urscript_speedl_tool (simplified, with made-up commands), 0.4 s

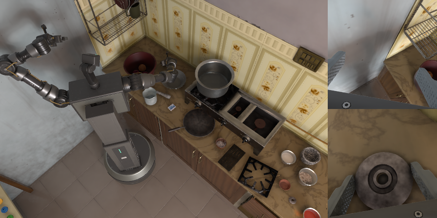R -101 1877 1653, -20 74 64, 96 0 29, 85. L -810 1177 1285, -6 66 75, 100 0 8, 110. Base. Camera 2692, -5 86 51, 100 6 0

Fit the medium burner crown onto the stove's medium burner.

right: speedl(in_tool([0.022, 0.000, -0.027, 0.00, 0.00, 0.00]), a=5)
right: rq_move(72)
left: speedl(in_tool([0.000, 0.000, 0.000, 0.00, 0.00, 0.00]), a=5)
left: rq_move(0)
set_base([0.000, 0.000, 0.000])
